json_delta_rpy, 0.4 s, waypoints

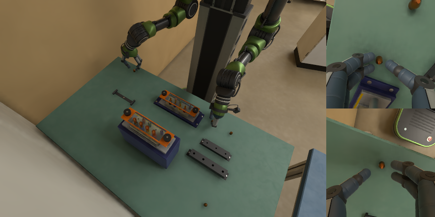R 316 -324 41, 0 0 -100, -42 91 0, 34, tips 0 -26 146, 12 25 147, -12 25 147. L 373 229 25, 0 0 -100, 94 34 0, 17, tips 0 17 145, 12 -18 146, -12 -17 146. Base. Camera 825 255 763, -43 -31 -85, -56 83 -2

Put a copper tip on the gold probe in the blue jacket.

{"right": {"position": {"x": 0.1, "y": 0.8, "z": 0.7}, "grip": 0.25, "thumb": {"thumb_x": 0.0, "thumb_y": 2.5, "thumb_z": 0.0}, "index": {"index_x": 0.0, "index_y": -2.6, "index_z": 0.0}, "middle": {"middle_x": 0.0, "middle_y": -3.0, "middle_z": 0.0}}, "left": {"position": {"x": 0.0, "y": 0.0, "z": -6.0}, "rotation": {"roll": 0.4, "pitch": 0.2, "yaw": -0.6}, "grip": 0.15, "thumb": {"thumb_x": 0.0, "thumb_y": 0.3, "thumb_z": 1.0}, "index": {"index_x": 0.0, "index_y": 1.6, "index_z": 0.3}, "middle": {"middle_x": 0.0, "middle_y": 1.2, "middle_z": 0.3}}, "base": {"forward": 0.0, "left": -0.3, "turn_left": 0.0}}
